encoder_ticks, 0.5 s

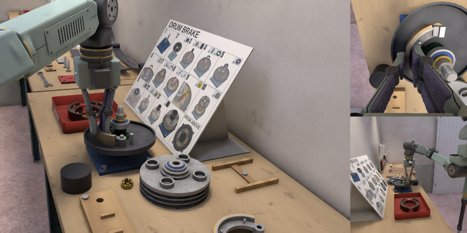R joints 62 103 -67 126 -67 99 -42, 578 29 88, 1 1 -100, 93 36 2, 10. Torso joints 567. Base. Camera 672 -670 410, 9 92 -39, 100 -7 7
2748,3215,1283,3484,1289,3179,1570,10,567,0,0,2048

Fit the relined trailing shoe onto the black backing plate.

2749,3213,1280,3487,1286,3176,1572,26,567,0,0,2048
